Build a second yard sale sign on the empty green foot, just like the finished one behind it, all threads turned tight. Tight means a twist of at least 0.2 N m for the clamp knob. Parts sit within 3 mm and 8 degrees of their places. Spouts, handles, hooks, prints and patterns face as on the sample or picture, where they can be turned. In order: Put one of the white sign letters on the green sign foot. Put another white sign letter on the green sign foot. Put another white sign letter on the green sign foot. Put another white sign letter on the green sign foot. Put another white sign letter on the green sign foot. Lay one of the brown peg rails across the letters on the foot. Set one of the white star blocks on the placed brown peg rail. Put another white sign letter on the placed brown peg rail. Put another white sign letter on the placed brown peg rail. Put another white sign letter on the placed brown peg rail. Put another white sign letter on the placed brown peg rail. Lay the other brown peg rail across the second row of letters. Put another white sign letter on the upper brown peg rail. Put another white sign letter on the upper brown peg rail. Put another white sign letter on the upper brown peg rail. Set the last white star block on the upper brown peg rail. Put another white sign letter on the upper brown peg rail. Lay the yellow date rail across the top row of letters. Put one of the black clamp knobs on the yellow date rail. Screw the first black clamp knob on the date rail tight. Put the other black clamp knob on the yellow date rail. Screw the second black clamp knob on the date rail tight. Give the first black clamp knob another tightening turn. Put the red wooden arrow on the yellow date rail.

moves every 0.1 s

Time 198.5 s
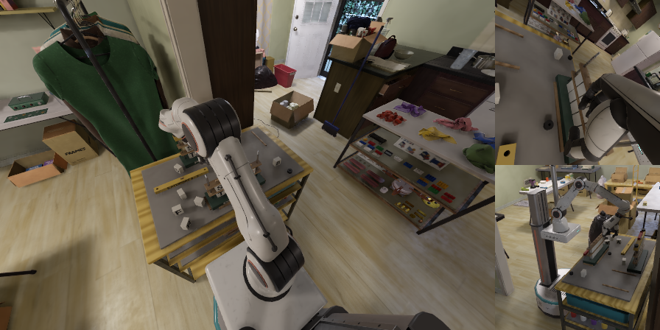C548 R456656394502600491600498496025t524534655i524599656m509562606r486557594l469555585e482549324 E468549

R480512509499482501500
R480511509500483501500
R482511508500484501500
R486508506500488501500
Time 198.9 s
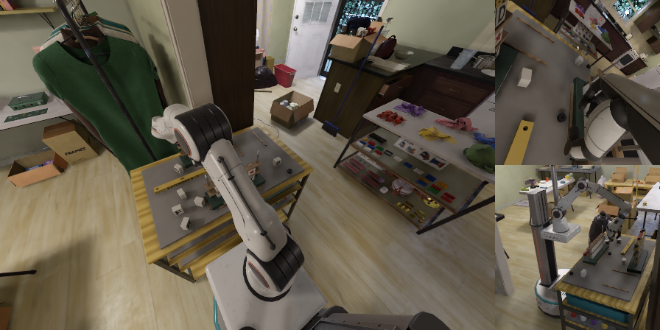C548 R448661398504599489598498522025t524534655i524599656m509562606r486557594l469555585e477552324 E468549

R491505504500492501500
R496502502500496501500
hold
hold
hold
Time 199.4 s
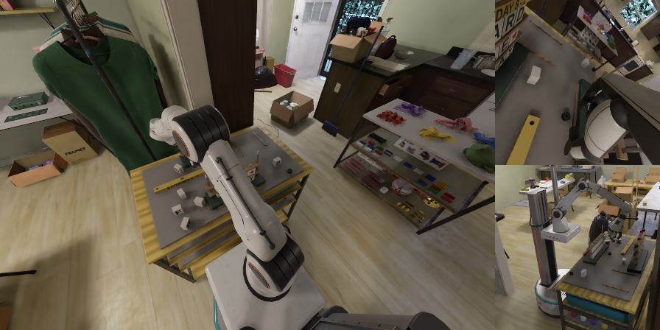C548 R446662399504599489596499527025t524534655i524599656m509562606r486557594l469555585e476553324 E468549

hold
hold
B500493500
B500480500
B500465500
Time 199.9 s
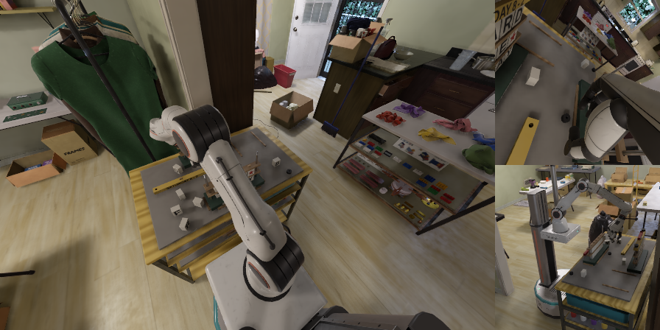C548 R446662399504599490596499527025t524534655i524599656m509562606r486557594l469555585e478553326 E468549

B500453500
B500445500
B500442500
B500442500
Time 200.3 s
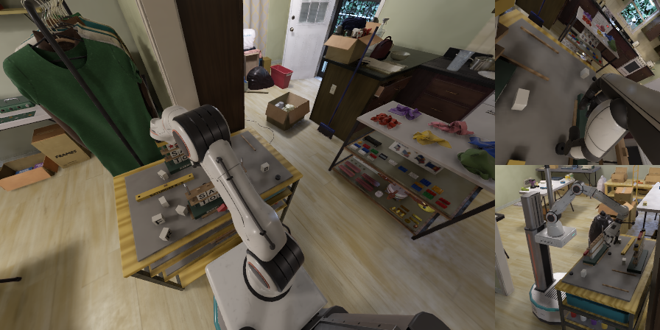C548 R446662399504599489596499527025t524534655i524599656m509562606r486557594l469555585e478553326 E468549

B500445500
B500454500
R500499499 B500464500
B500476500
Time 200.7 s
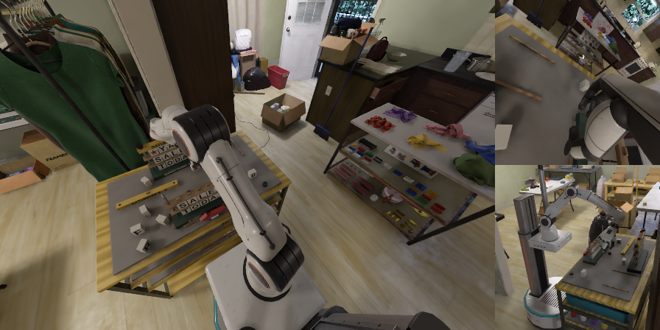C548 R445662399503599489596500527025t524534655i524599656m509562606r486557594l469555585e476553325 E468549

hold
hold
hold
hold
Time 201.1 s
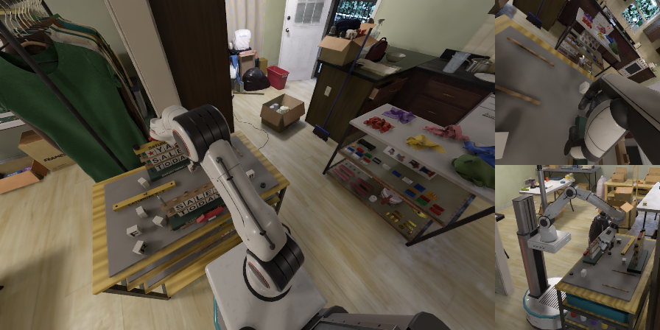C548 R446662399504599489596499527025t524534655i524599656m509562606r486557594l469555585e476553325 E468549

hold
E502500
E519503
E547508
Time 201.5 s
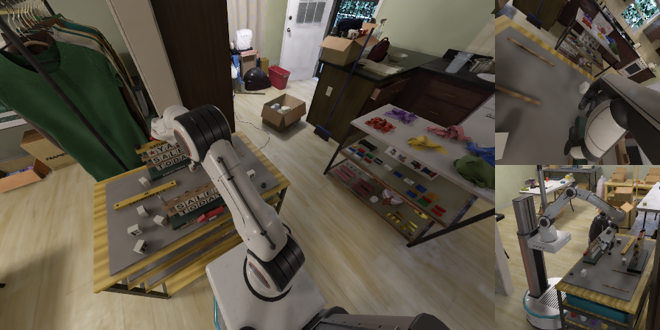C548 R449662400504599489597499525025t524534655i524599656m509562606r486557594l469555585e477553325 E470549

E575513
E588516
E579514
E552509
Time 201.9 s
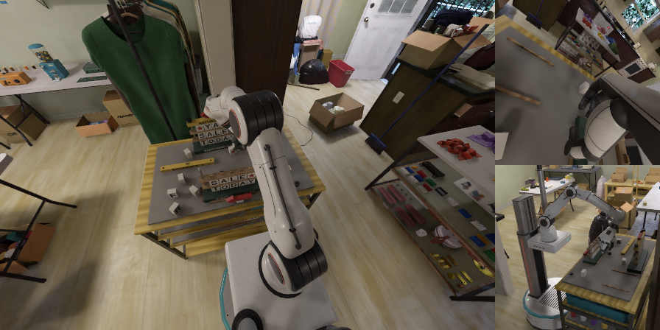C551 R506661408500599489600499492025t524534655i524599656m509562606r486557594l469555585e508552328 E489552

hold
hold
hold
hold
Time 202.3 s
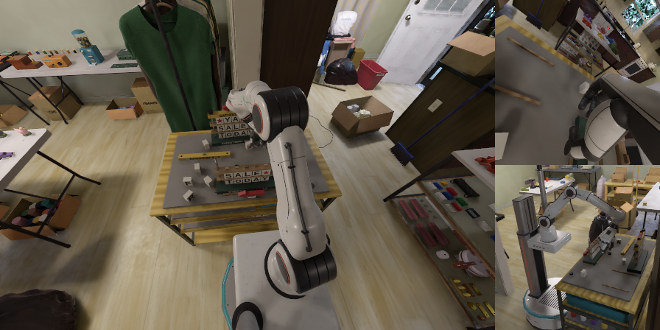C552 R522661407499599489598499483025t524534655i524599656m509562606r486557594l469555585e517552327 E494553

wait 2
Ri500500501
Rt500497505i500505508m499500506
Rt500484517i501521519m498502528
Rt499466522i506538521m498531559
Rt502462516i508540512m500576564
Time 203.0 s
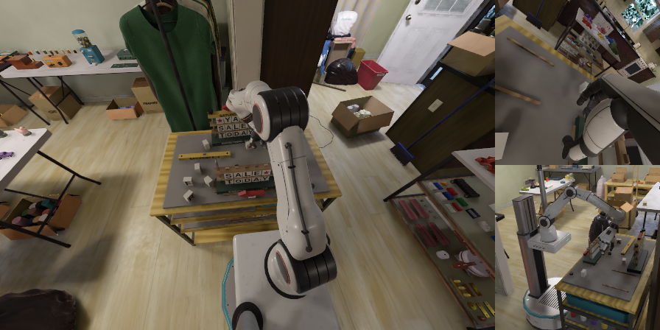C552 R522661407499599489598499483071t523510675i526631678m507574652r486557594l469555585e517552327 E494553

Rt499467504i508523503m502575542
Rt498483498i505510498m502554513
Rt497491498i503504499m501524500
hold
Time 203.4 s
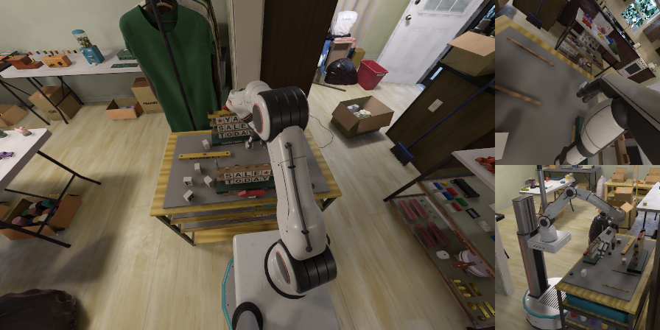C552 R522661407499599489599499483136t522485675i533648677m509646678r486557594l469555585e517552327 E494553

hold
hold
R500499499i500497501
R498499500500497500500t500505501i500491501m500494500
R495499501500493501500t500511501i500486501m500489500
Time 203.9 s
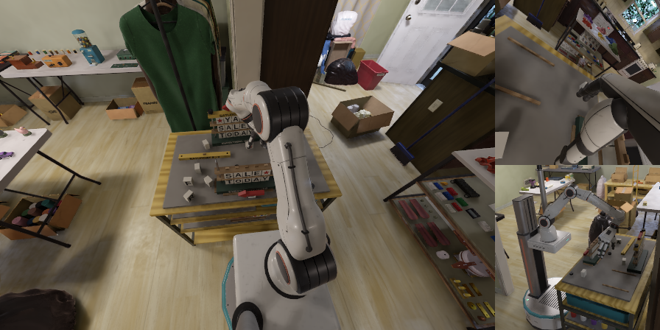C552 R522661408499599489599499484136t521485676i534645678m509648678r486557594l469555585e517551327 E494553

R491499501500488501500t500512501i500488500m500488500
R489499502499484501500t500513500i500490500m500488500
R487499503499483501500t500512500i500489500m500488500
R487499503500482501500t500512500i500489500m500488500
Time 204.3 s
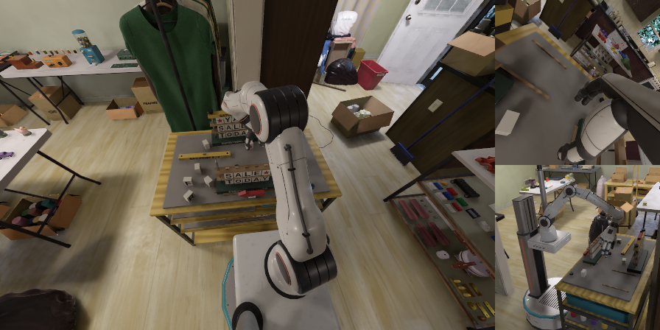C552 R517661409500599487600501507107t522502677i534629678m509632678r486557594l469555585e515549324 E494553

R487499503500482501500t500513500i500489500m500488500
R486499503500481501500t500512500i500489500m500488500
R487499503500482501500t500511500i500489500m500488500
R487498503499482501500t500510500i500488500m500488500
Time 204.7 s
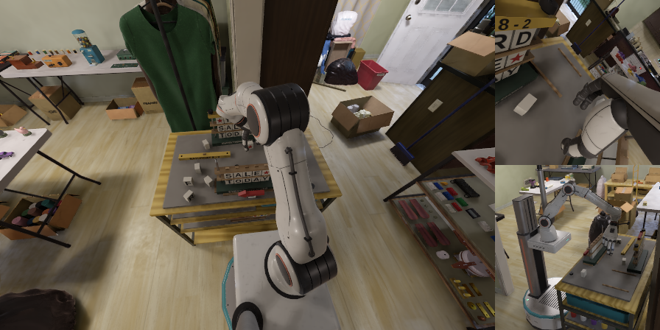C552 R511661411503599487594502534078t522517677i534615678m509617678r486557594l469555585e514546320 E494553

R487499503499482501500t500510500i500488500m500488500
R487498503500482501500t500509500i500488500m500488500
R487498502500482501500t500509500i500488500m500488500
R487499502500482501500t500509500i500494500m500495500
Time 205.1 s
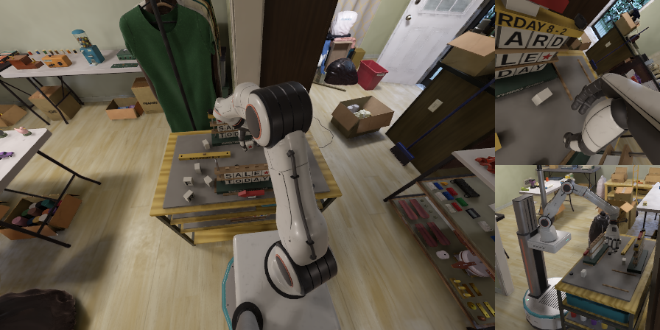C552 R505661412507599486581503559051t522528677i534600678m509601678r486557594l469555585e514544317 E494553

R488499503499482501500t500509500i500496500m500495500
R488499503499482501500t500502499i500497499m500497499l501501499
R488499502500482501500t501512497i499491498m500490497r500501497l501501497
R488499502500482501500t500502500i500499500m500498500r499500500l501500500
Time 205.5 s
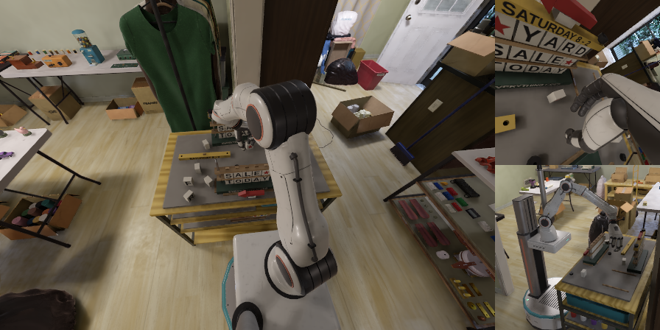C552 R499661414510599487561504579037t522536676i533593677m509595677r486557593l470556584e514542314 E494553

R488498502499482500500t500508499i500497499m500498499r500500499l500500499
R488499503499482500500t499495502i501505501m500504502r500500502l500500502
R488499503500482501500t499498501r500500501l500500501
R488499502500482501500
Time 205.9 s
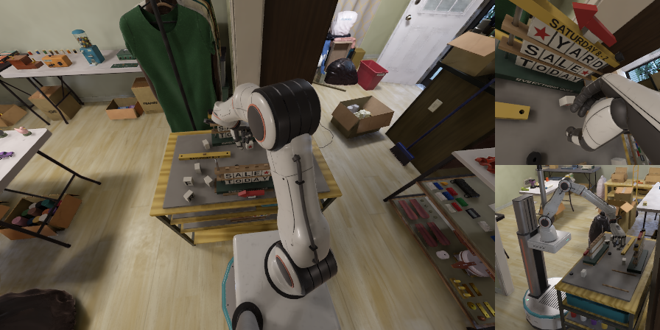C552 R494661416515598488536506593035t521538676i534595678m509595678r486557593l470556584e515541312 E494553

R488498502500482500500
R488498503499482500500
R488499502499482500500
R488499502500482500500
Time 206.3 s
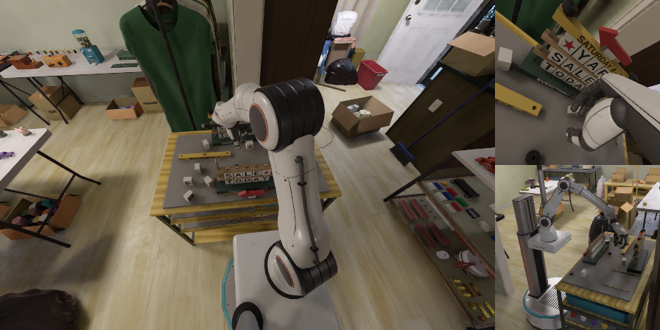C552 R488661417519598492509507599037t521537677i534596678m509596678r486557594l470555585e516540311 E494553

R488499502500482500500
R488499503500482500500
R488500503500483500500
R488500502500482500500
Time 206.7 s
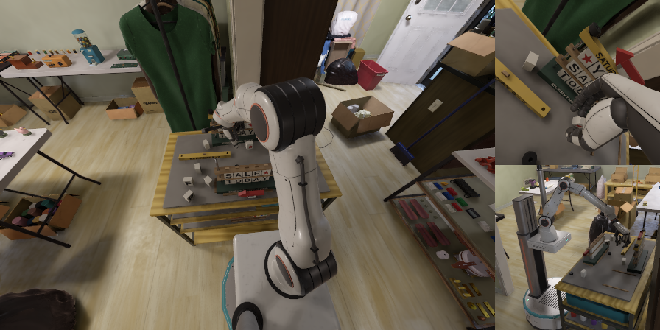C552 R483661419522597496484507599037t521538677i534596678m509596678r486557594l470555585e516540311 E494553

R488499502500482500500
R489499503500482500500
R488500503501482500500
R488500503501482500500
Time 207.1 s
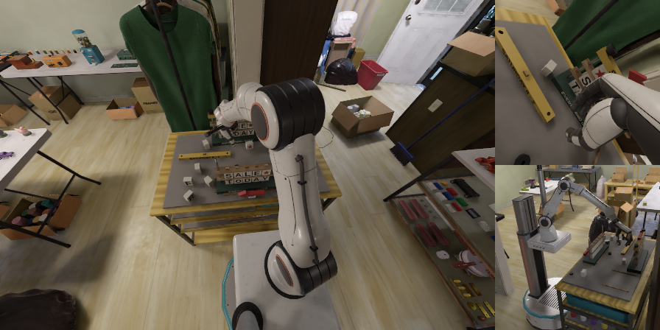C552 R476661421524597504454508589037t521538677i534596678m509596678r486557594l470555585e516540312 E494553

R488500502501482499500
R487500503501482499500
R487501502501482500500
R487500503501482500500
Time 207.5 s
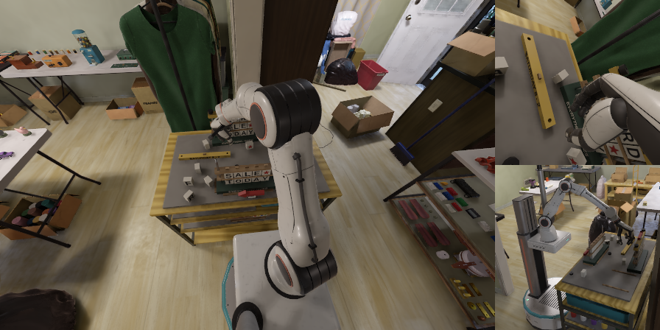C552 R470662422525596512432508573037t521538677i534596678m509596678r486557594l470555585e516542314 E494553

R488500502501482500500
R488501502501482500500
R488501502502482501500
R487501502502482501500
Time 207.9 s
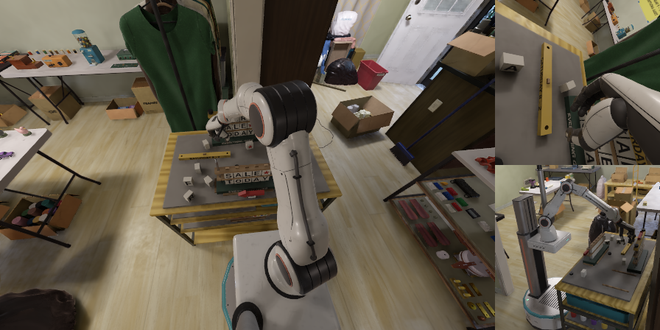C552 R465662424522595521416508554037t521538677i534596678m509596678r486557594l470555585e515544317 E494553

R488501502501483501500
R487501503501482501500
R487501502502481501500
R487501502502482501500
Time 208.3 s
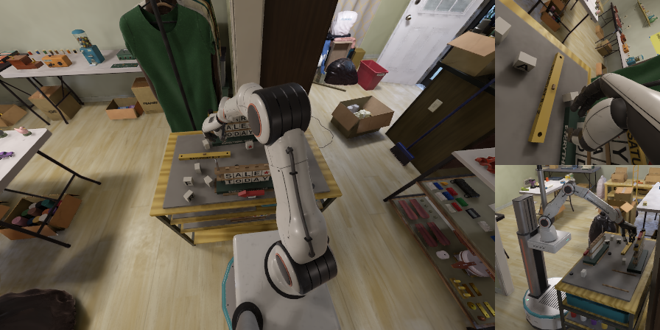C552 R458663426516594529405507529037t521538677i534596678m509596678r486557594l470555585e515547321 E494553

R488501502502482502500
R488502502502482502500
R488501502502482502500
R488501503501482502500
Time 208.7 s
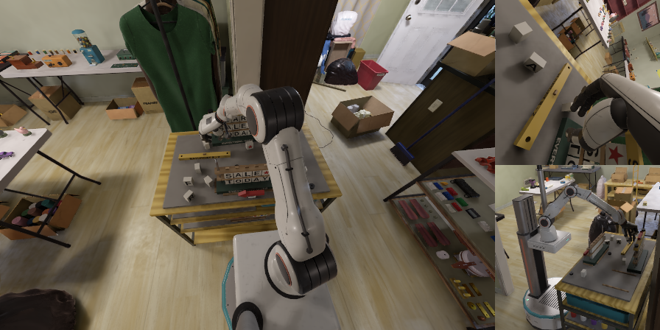C552 R451664428505593536400506498037t521538677i534596678m509596678r486557594l470555585e514551326 E494553

R489502503501482503500
R489503503502482503500
R488503503502482503500
R488503503501482503500
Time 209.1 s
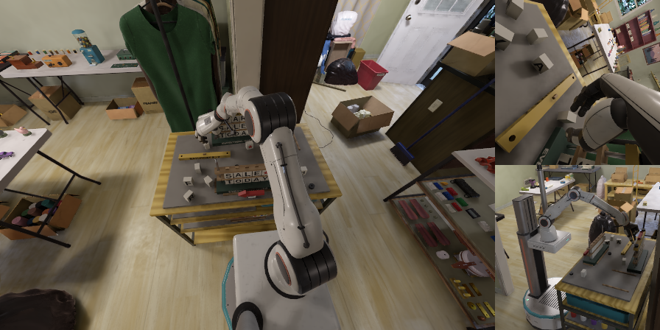C552 R445665429493592538404503474037t521538677i534596678m509596678r486557594l470555585e513558332 E494553

R489504504501483503500
R489505504501484503500
R491507504501488502500
R494507504500492502500
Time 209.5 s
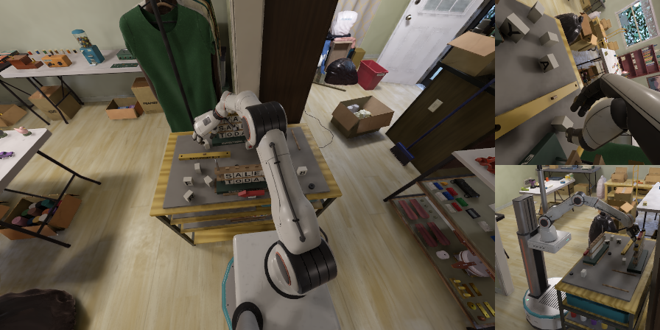C552 R439667431479591536414501449037t521538677i534596678m509596678r486557594l470555585e511568339 E494553

R497504502
hold
hold
hold
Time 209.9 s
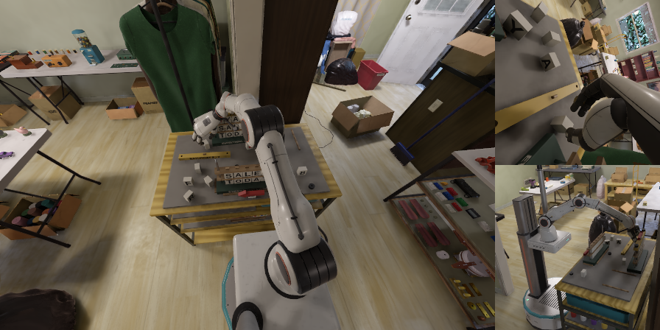C552 R438669432477591535416500446037t521538677i534596678m509596678r486557594l470555585e510571341 E494553

hold
hold
R499505501
R496513504
R494522507
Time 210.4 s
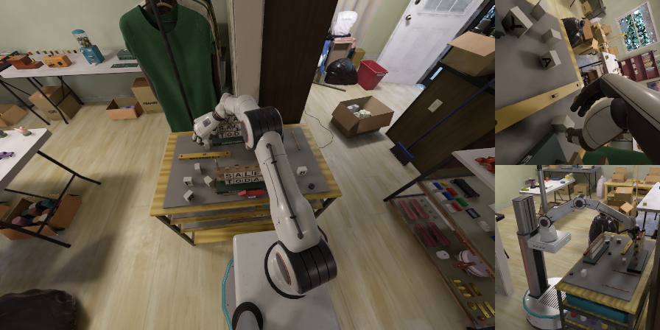C552 R437672433477591535416499446037t521538677i534596678m509596678r486557594l470555585e509574342 E494553

R494525509501501500500
R495522508
R496515505
R499507502
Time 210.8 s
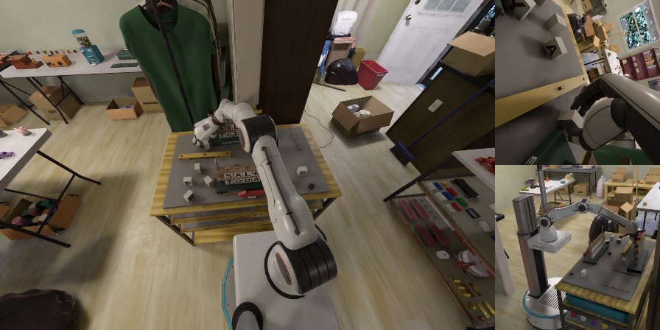C552 R434681436478591536415500447036t521538676i534596678m509596678r486557594l470555585e507583346 E494553

Rt501499500
hold
Rt501498500
Rt501501501i500497500m500497500
Rt501507501i500492500m500494500
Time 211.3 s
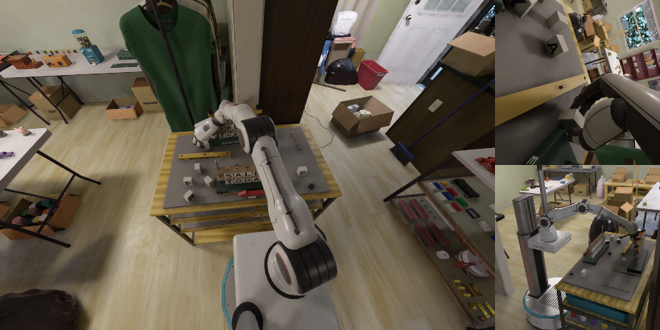C552 R434682437478591536415500447033t521539677i534594678m509594678r486557594l470555585e507583346 E494553

Rt501509501i500490500
Rt500506500i500495500m500494500
Rt500501500i499500500m500494500
Rt501511496i499495498m500495498r500500498l500500499
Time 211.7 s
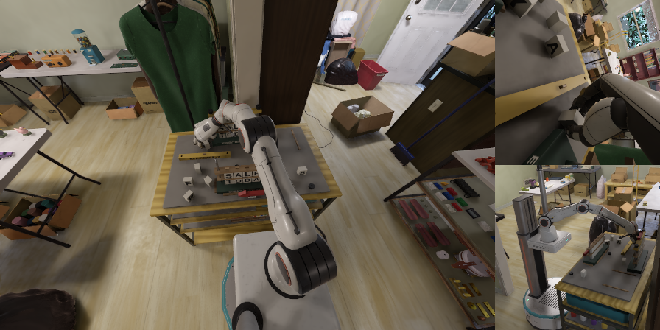C552 R434682437477591536415500447024t521543678i534589678m509589679r486557594l470555585e507583346 E494553

Rt502521493i498490497m500493496r500500496l501500496
Rt502525492i499489497m500492495r500500496l501501496
Rt502525492i498488496m500489495r500500496l501501496
Rt503526491i498486496m499488495r500500496l501501496
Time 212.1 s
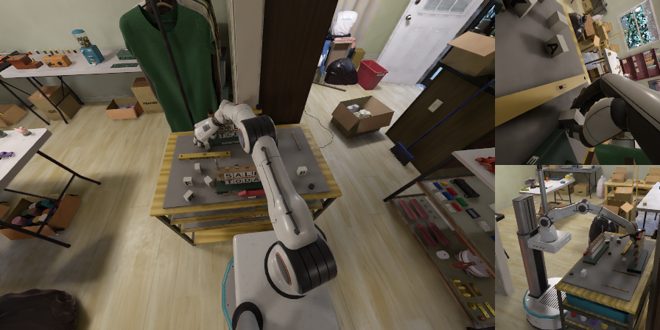C552 R434682437477591536415500447021t521546676i534588678m509589678r486557589l470556580e507583346 E494553

Rt503527491m499487495r500501496
Rr500501496l501501497
Rr500501496l500501497
R501497499r500501496l500501497
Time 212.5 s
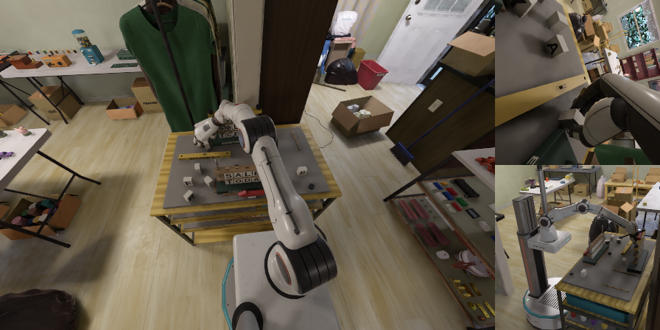C552 R434682437477591536415500447021t521546676i534588678m509589678r486558585l470558576e507583346 E494553

R501489498500502500500
R500480495500505499500t503526491m499488495r499501497l500501497
R500471490500510499500
R500466486499515498500t503525492i498487496r499502498l500501498
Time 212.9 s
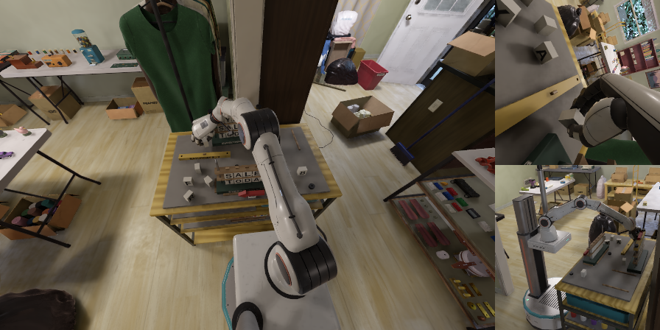C552 R434673434483591538410501457021t521546676i534588678m508589678r486558580l469559573e508574342 E494553

R501466485499517498500
R502470485499518498500
R503474486499518498500r500502499
R503475486499518498500
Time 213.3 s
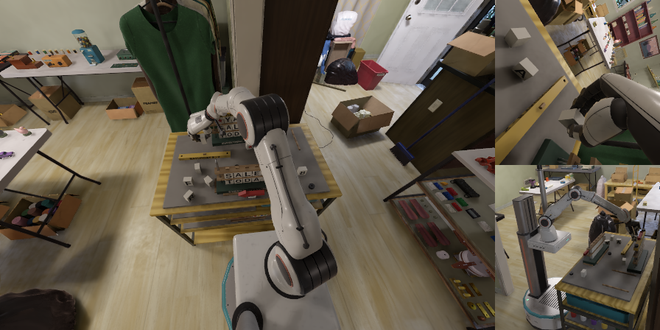C552 R435661428496592539401503484021t521546676i534588678m508589678r486560580l469559572e509557330 E494553

R503477487499518498500
R504479487499518498500
R505480488499518499500
R506481488499518499500
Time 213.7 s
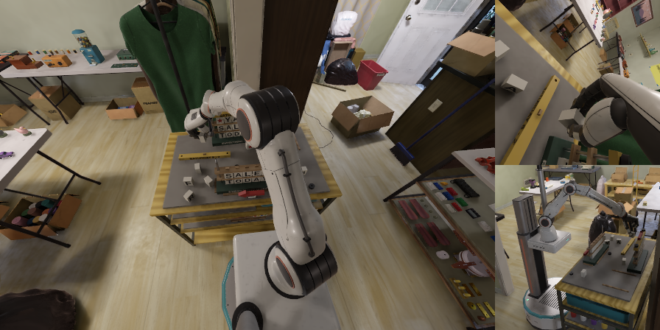C552 R438652423508593536401504511021t521546676i534588678m508589678r486561579l469559572e510547319 E494553

R506482489499518499500
R506483489499518499500
R507485491499518500500
R508487491500518500500
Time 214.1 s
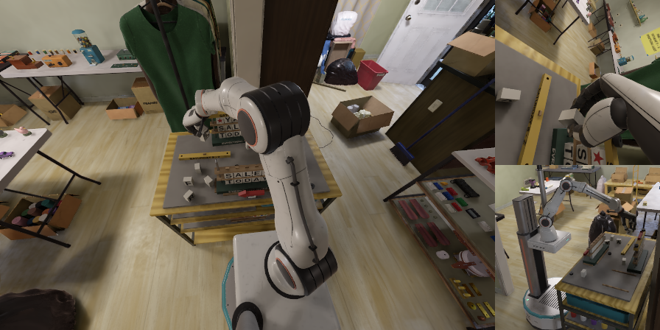C552 R441646419518593531408505538021t521546676i534588678m508589678r486561579l469559572e511542311 E494553

R510489491499517499500
R510489491499517499500
R511490493499518499500
R511490493500518499500
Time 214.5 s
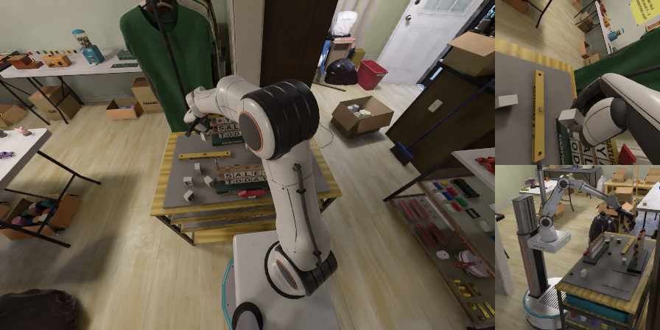C552 R446642415525594524421505561021t521546676i534588678m508589678r486561579l469559572e511538305 E494553

R512491493500518499500
R513492494500519499500
R514493494500519499500
R514493494500519499500
